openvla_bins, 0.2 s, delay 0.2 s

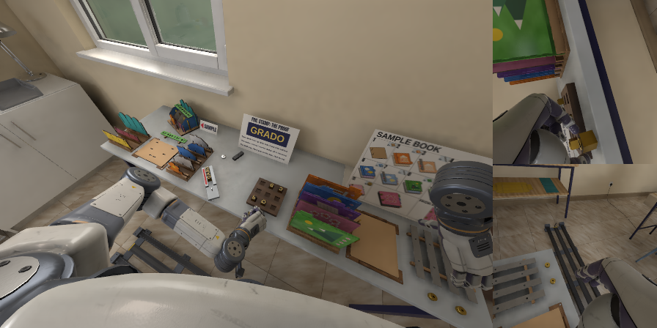R 467 195 384, 31 40 86, 34 80 -49, 96, tips 15 -12 123, 21 106 124, 4 106 125, -13 107 122, -28 104 102. L 20 202 664, -19 -24 95, -97 18 -14, 17, tips 15 -25 124, 15 -69 126, 6 -43 74, -10 -41 66, -21 -39 60. Base. Head 10 50. Camera 1426, 0 -64 -77

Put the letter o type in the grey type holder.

128 128 128 128 128 128 255 128 128 128 128 128 128 128 128 128 128 128 128 128 128 128 128 128 128 128 128 128 34 128 125 128 128 132 128 128 128 128 128 128 128 128 128 128 128 128 128 128 128
